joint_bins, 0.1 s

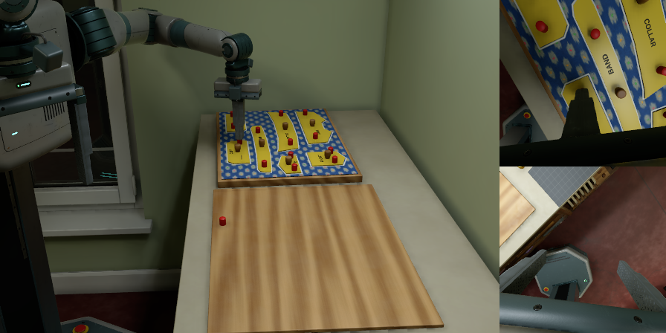R joints 110 60 -80 126 -66 105 -87, 431 -305 329, 0 0 -100, -38 -93 0, 128. L joints 111 113 -119 125 77 -87 118, 275 594 55, 0 2 -100, 97 24 0, 0. Torso joints 647. Base. Camera 990 -791 677, -40 81 -42, 90 44 -2

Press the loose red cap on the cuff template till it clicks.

128 129 128 128 128 128 128 255 128 126 132 131 131 124 131 48 128 128 128 128
